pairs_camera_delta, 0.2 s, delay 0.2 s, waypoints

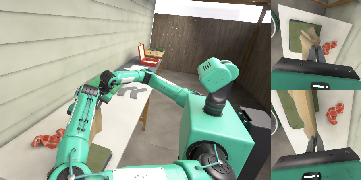R -231 103 941, -42 79 45, -87 -49 4, 7. L -282 181 755, -42 80 44, -87 -48 4, 8. Base. Camera 845, 10 -91 -40

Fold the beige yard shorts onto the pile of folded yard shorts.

R: position x=-2 y=+0 z=+0 rotation rx=+0.1 ry=-0.3 rz=+0.0 grip=-2 | L: position x=-2 y=+0 z=+0 grip=+1 | base forward=+0 left=+0 turn_left=+0.0
